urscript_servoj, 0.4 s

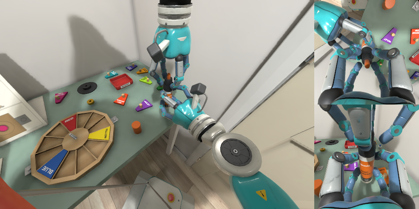R joints -4 -4 -37 92 -120 19 -112, 385 93 874, 60 79 -12, 52 -50 -69, 37, tips 0 -25 122, 25 0 122, 0 25 122, -26 0 122. L joints 77 38 -84 108 -100 77 -139, 389 96 933, 0 -2 -100, -71 71 -2, 33, tips 0 23 123, 24 0 123, 0 -23 123, -23 0 123. Torso joints 517. Base. Head 23 49. Camera 148 31 1108, 61 26 -75, 39 -92 0
servoj([-0.0726, -0.0703, -0.6386, 1.6088, -2.0987, 0.3324, -1.9616]) # right
rq_move(181) # right
set_thumb([0.000, -0.025, 0.122]) # right
set_index([0.025, 0.000, 0.122]) # right
set_middle([0.000, 0.025, 0.122]) # right
set_ring([-0.026, 0.000, 0.122]) # right
servoj([1.3517, 0.6656, -1.4654, 1.8771, -1.7468, 1.3379, -2.4336]) # left
rq_move(187) # left
set_thumb([0.000, 0.023, 0.123]) # left
set_index([0.024, 0.000, 0.123]) # left
set_middle([0.000, -0.023, 0.123]) # left
set_ring([-0.023, 0.000, 0.123]) # left
set_torso([0.517])
set_base([0.000, 0.000, 0.0000])
set_head([0.4000, 0.8502])

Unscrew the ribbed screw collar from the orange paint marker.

rq_move(211) # right
set_thumb([0.000, -0.004, 0.112]) # right
set_index([-0.007, 0.004, 0.103]) # right
set_middle([0.003, -0.008, 0.101]) # right
set_ring([0.006, 0.004, 0.103]) # right
servoj([1.3504, 0.6658, -1.4657, 1.8779, -1.7487, 1.3378, -2.4295]) # left
rq_move(221) # left
set_thumb([0.000, 0.018, 0.121]) # left
set_index([0.014, 0.000, 0.120]) # left
set_middle([0.000, -0.014, 0.120]) # left
set_ring([-0.013, 0.000, 0.119]) # left
set_base([0.000, 0.000, 0.0001])
